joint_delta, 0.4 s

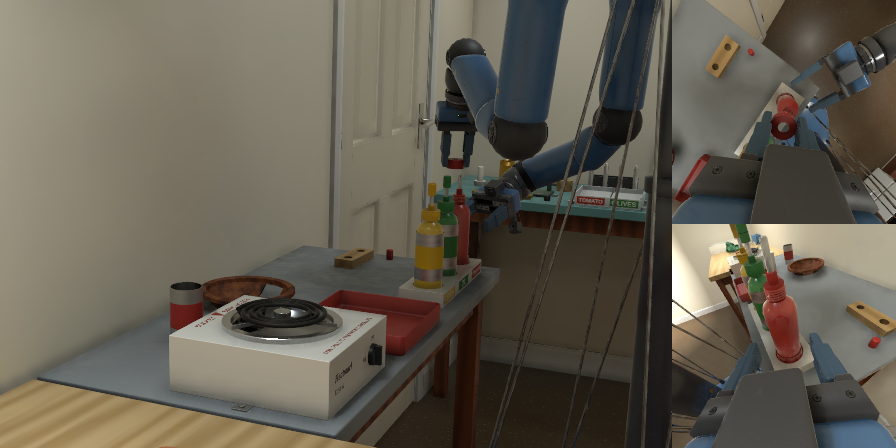R joints 26 -3 71 63 -100 -119, 367 -137 111, 9 93 -35, 100 -10 0, 71. L joints -43 4 114 2 -103 -8, 382 -72 252, 17 -20 -97, -78 -63 0, 35. Torso joints 845. Base. Camera -582 1660 521, 58 -79 -21, -80 -60 2

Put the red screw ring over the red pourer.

R501500501500500500500 L491500495498505508494 B500500500
